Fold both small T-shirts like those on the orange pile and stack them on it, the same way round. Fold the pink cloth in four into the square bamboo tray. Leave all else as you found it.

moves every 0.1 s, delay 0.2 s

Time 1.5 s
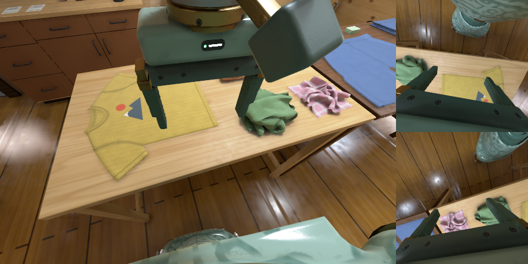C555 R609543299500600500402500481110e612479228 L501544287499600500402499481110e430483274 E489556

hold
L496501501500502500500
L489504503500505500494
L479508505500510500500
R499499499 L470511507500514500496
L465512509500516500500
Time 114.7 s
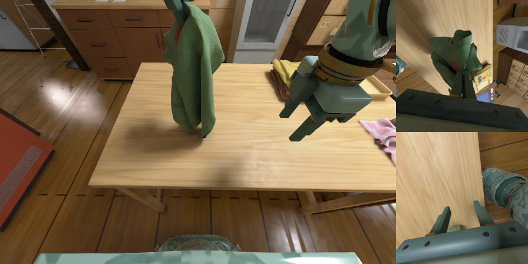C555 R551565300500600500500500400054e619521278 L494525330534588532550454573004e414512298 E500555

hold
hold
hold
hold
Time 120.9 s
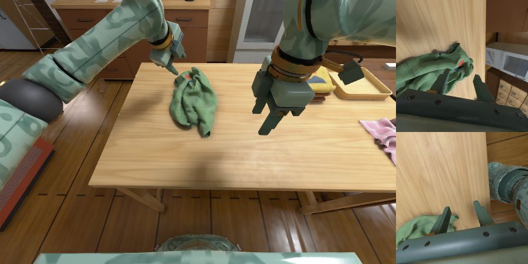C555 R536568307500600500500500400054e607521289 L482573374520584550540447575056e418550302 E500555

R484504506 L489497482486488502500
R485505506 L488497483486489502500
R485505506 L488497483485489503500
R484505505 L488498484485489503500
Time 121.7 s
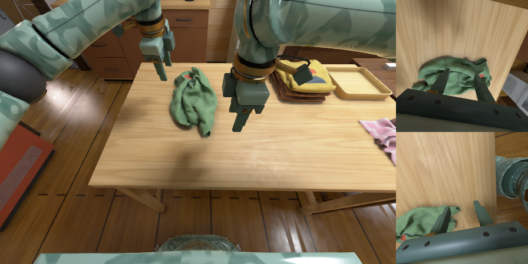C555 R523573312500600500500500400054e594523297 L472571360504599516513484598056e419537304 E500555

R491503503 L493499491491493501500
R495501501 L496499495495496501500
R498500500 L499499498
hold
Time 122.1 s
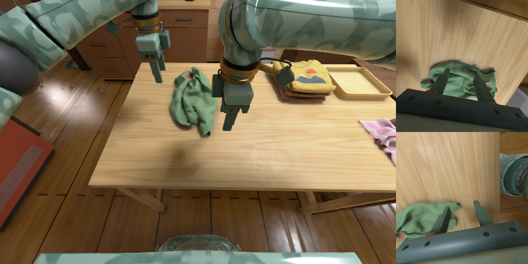C555 R518575314500600500500500400054e589524300 L469571355500600501501499600056e420532304 E500555

hold
R496503501 L502503500
R491507503 L505508502500501500497
R486512506 L507515503500502500500
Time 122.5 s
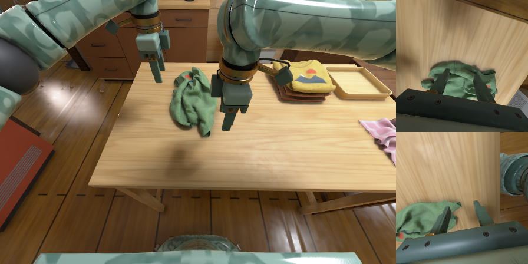C555 R517575314500600500500500400054e589524300 L469571355500600500500500600056e421532304 E500555

R484515508e484515507 L509518504500503500500
R483517507 L509520504500503500500
R485517506500500501497 L509520504500503500497
R488518505 L507521503501503500500
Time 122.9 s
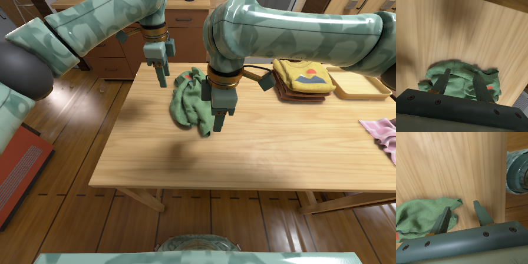C555 R512581317500600500500500400054e584528303 L472578357500600499503501600053e423535304 E500555

R490518505 L505521502501503500500
R493518503 L503521501
R496518501 L502522501500502500500
R499519500 L501522500
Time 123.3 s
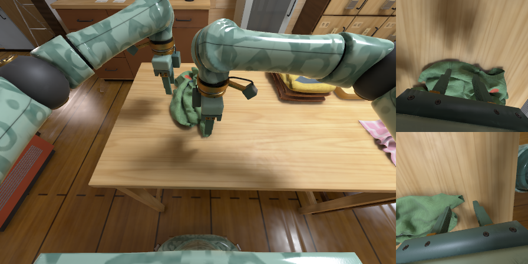C555 R507588319500600500500500400051e579534304 L474587358500600500508500600050e427541305 E500555

R500520499 L501521500
R500520499 L500522499
R500519499 L500521499
R500515500 L500518499500500500497
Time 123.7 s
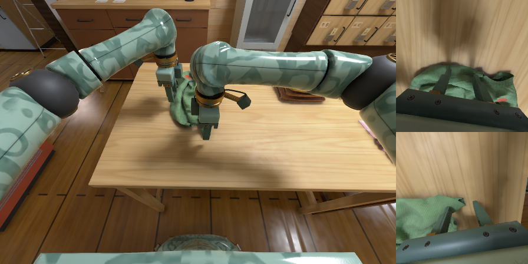C555 R506597319500600500500500400051e578540305 L475596359500600500509500600050e428547305 E500555

R500511500 L500513500
R500506499 L500507499
hold
hold
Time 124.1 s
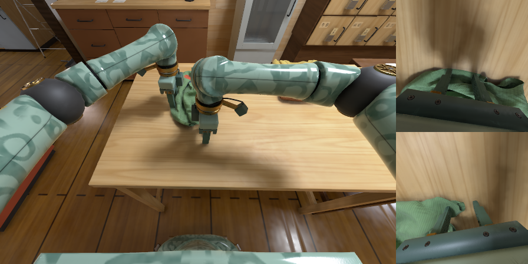C555 R506602320500600500500500400051e577545304 L475603359500600500509500600047e428551304 E500555

R500504499
L500503500500500500500
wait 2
R500504500498500500493 L500503500500500500493
R500504501498500500487 L500503500500500500490
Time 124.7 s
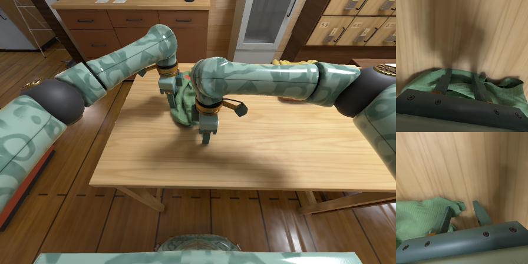C555 R506602320500600501500501400051e578545305 L475603359500600500509500600047e428551304 E500555

R500504501 L499503500499500500493
R500504501498500500493 L499503500499500500490
R500504501 L500503501
R500504501499500500490 L500503501500500500495
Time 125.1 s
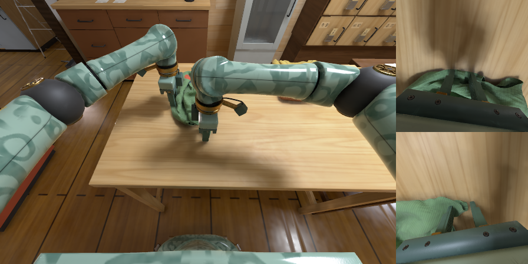C555 R506602321500600501500501400032e577545305 L475603359500600500509500600028e428551304 E500555

R500504502499500500490
R500504501499500500496 L500503500500500500493
R500504502
R500504502499500500493 L500503500500500501494
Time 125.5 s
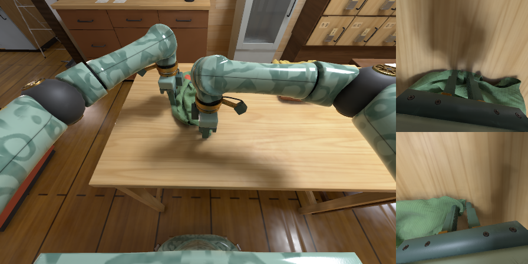C555 R506602322500600501500501400018e577545305 L475603360500600500509500600017e428551304 E500555

R500504502
R500503502499500500496 L499503500499500500495
R500504503
R500504502 L500503501
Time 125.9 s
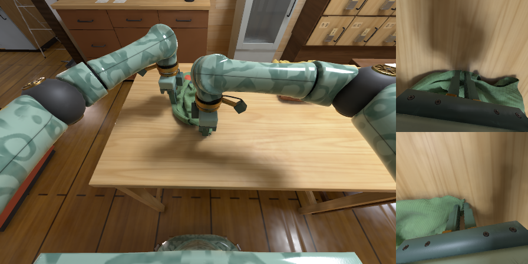C555 R506602323500600501500501400006e577545305 L475603360500600501509499600005e429551304 E500555

R500504502
R500504503
hold
hold
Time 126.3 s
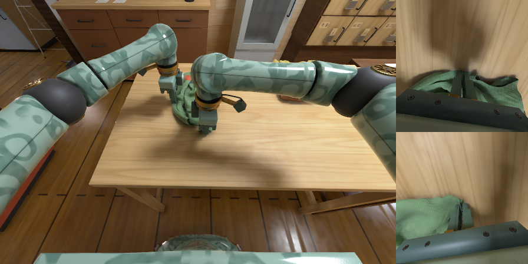C555 R506602324500600501500501400005e577545305 L475603360500600500509500600005e429551304 E500555

hold
R501502501 L499502501
R504497502 L498498499501499500500
R507490503501500500500 L496492498
R510479502502500500495 L494483495502498500500
R513471501503500500500 L493475493503497500500
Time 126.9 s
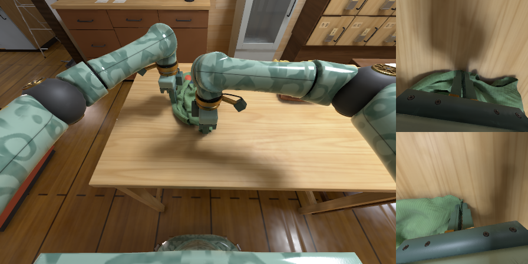C555 R507602324500600500500500400005e577544304 L475602359500600500508500600005e428551304 E500555

R515468502503500500500 L493473491503497500500
R515468503503500500500e515482496 L492473491503497500500
R515468504503500500500 L493474490503497500500
R514468503503500499500 L493474490503497500500
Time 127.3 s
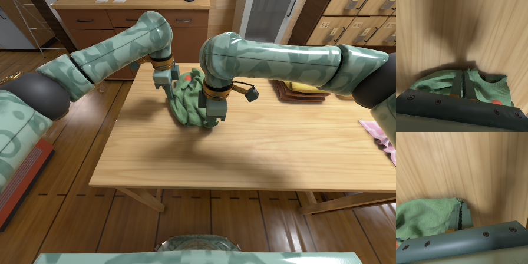C555 R512591325500600504500504400003e582537304 L472594357500600504505496600005e422547304 E500555

R514468504504500499500 L493474489504498500500
R514469504506500500500 L492473488505499500500
R515469505507500500500 L492474487507499500500
R515468506508500500500 L492474485507500500500
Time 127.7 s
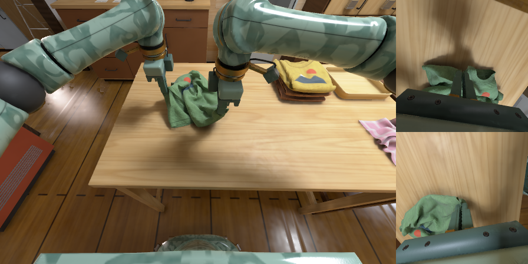C555 R517578326500600509500509400003e587529301 L469583353500600510501490600005e415541302 E500555

R515468507508500499500 L491474483508500500500
R515468507508500499500 L491474482508500500500
R515468507508500500500 L492475482508500500500
R515468507508500500500 L492474482507500500500
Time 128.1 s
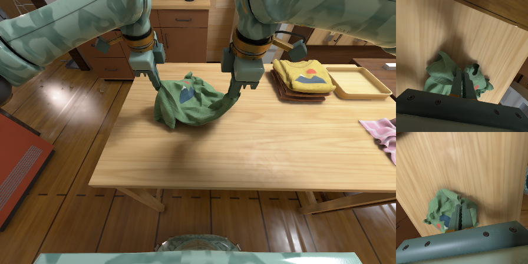C555 R524565329500598520500520402003e593521298 L466572347500598520500480598005e406535299 E500555

R514468507508500500500 L493474482507500500500e486487491
R513468506509500500500 L493473483507500500500
R513467504509500500500 L493473485508500500500
R512466503509501499500 L494472487508500500500
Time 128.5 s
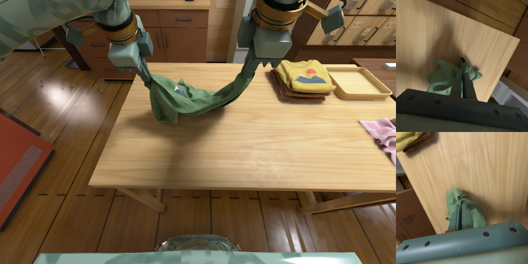C555 R530551332500595531500531405003e598515294 L463561340500595531500469595005e399529294 E500555

R511466502509501499500e506490492 L495471489508500500500
R510467501510500500500e507491491 L495471491508500500500
R509467500511500500500 L496470492509500500500
R508465498512500500500 L496469492509500500500
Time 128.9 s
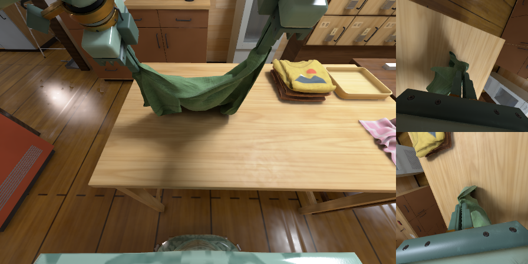C555 R535537334500590543500543410003e601509290 L460550334501591542500458591005e394522291 E500555

R508464496512500500500 L495468492509500500500
R508465495512500500500 L496468493509500500500
R507465495512500499500 L497467494509500501500
R506465494512500500500 L497467495509500501500
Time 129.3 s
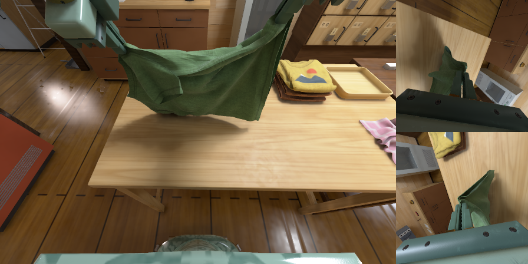C555 R538523333500582557500557418003e604504285 L458537331501584554500446584005e392515287 E500555

R506464492512500500500 L497466496509500500500
R506465492511500500500 L497467497509500500500e500491496
R504471493509500500500 L498472498508500500500e500493497
R502479494507501500500 L499480498506500500500
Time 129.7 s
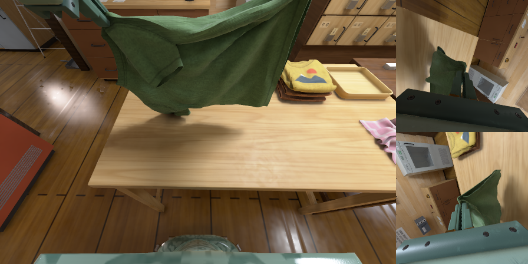C555 R541508331500572570500570428003e606499280 L457523329500577564501436577005e391508283 E500555

R501489497 L499489499
hold
hold
hold
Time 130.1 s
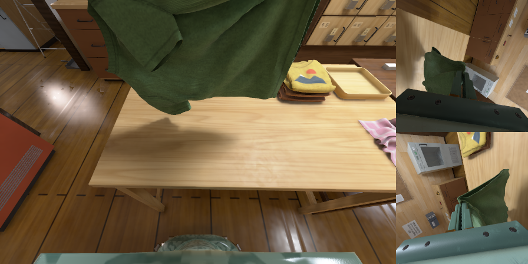C555 R542500329500564576499576436003e607496277 L456515329500571570501430571005e391506282 E500555

hold
hold
hold
hold
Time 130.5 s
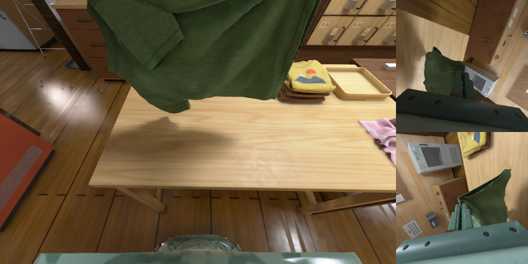C555 R542500329500565576499576435003e607496277 L456515329500571570501430571005e391506282 E500555

E501493
E501470
E501438
R500499499 E500406
